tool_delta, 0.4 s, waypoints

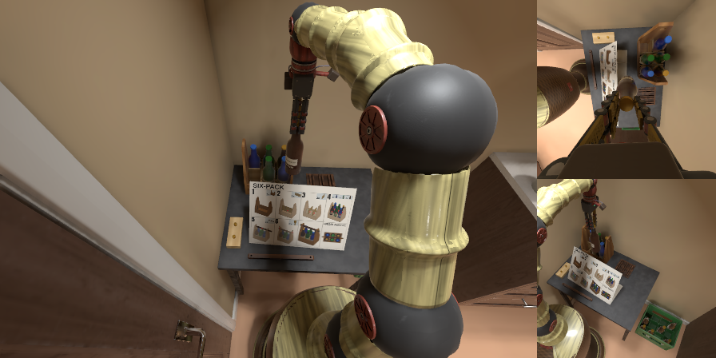R 92 480 584, 1 100 -2, 3 2 100, 29. Base. Camera 1764, 0 80 61, 100 0 0

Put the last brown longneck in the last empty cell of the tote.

R623584508499501500471
